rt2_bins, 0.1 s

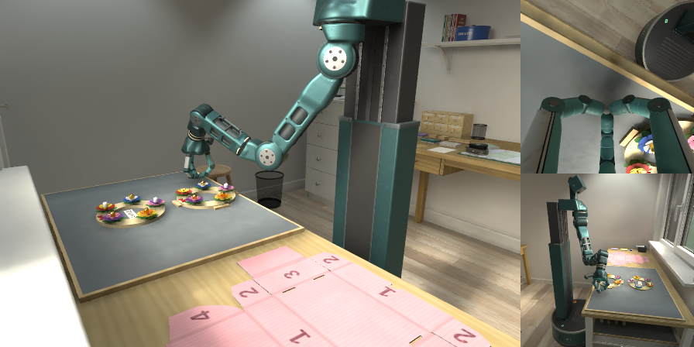R 316 -428 28, 0 0 -100, 7 100 0, 7, tips 0 -13 136, 11 6 136, -9 5 136. Base. Camera 892 741 416, -57 -77 -28, -81 59 0

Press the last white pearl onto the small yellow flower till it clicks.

0 138 139 133 128 128 133 255 128 128 128 128 128 128 128 128 128 128 128 128
